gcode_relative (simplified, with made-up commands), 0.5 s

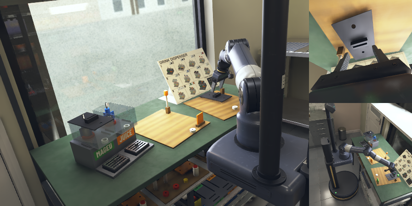R 619 -479 73, 34 1 -94, -3 100 0, 72. Base. Camera -348 718 620, 75 -55 -37, -62 -77 -13

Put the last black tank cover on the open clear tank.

G91 G1 X0.0 Y2.0 Z-1.8
